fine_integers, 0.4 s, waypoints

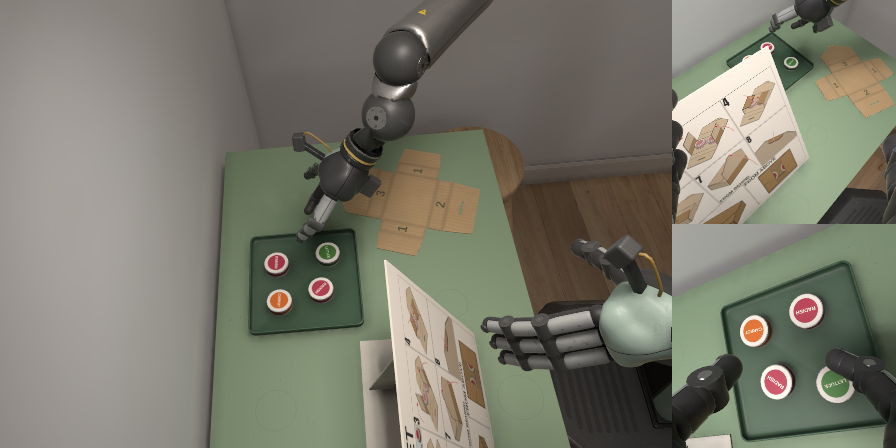R 738 -18 146, 57 21 -79, -10 -94 -32, 54, tips 0 -37 145, 23 103 129, 0 35 147, -23 99 133. L 456 253 379, 58 -55 -61, -69 -72 -1, 126, tips 0 76 145, 23 -74 147, 0 -74 147, -23 -74 147. Camera 642 550 955, 5 -57 -82, -100 0 -6
73823,-1818,14573,-27248,2737,-8358,5381,0,-3683,14467,2303,10257,12894,0,3469,14657,-2303,9872,13258,45561,25313,37931,23671,-9614,11776,12610,0,7575,14485,2303,-7410,14652,0,-7410,14652,-2303,-7410,14652

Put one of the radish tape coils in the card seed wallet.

76016,-892,14064,-28606,-2545,-10649,5413,0,-3838,14528,2303,10251,12932,0,3468,14640,-2303,10317,12825,45573,25281,37934,23669,-9626,11786,12610,0,7576,14485,2303,-7410,14652,0,-7410,14652,-2303,-7410,14652
